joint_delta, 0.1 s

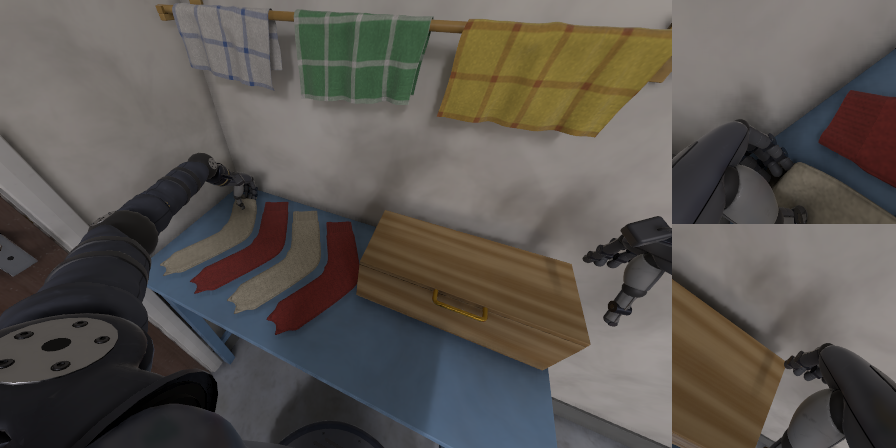R joints 69 64 -54 125 -119 88 -126, 499 -260 233, 0 0 -100, 100 0 0, 96, tips 15 -12 123, 21 106 124, 4 106 125, -13 107 122, -28 104 102. L joints 52 55 -45 41 85 -48 -29, 619 602 16, 1 0 -100, -100 -1 -1, 38, tips 14 -14 125, 21 -67 126, 4 -68 125, -12 -68 122, -27 -75 110. Torso joints 634. Base. Head 25 45. Camera 123 33 588, 64 30 -71, 42 -91 0

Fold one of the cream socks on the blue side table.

R501497499498499502500500 L499494502489504502489489t501493500i500507500m500504501r500505500l500503500 B500500500
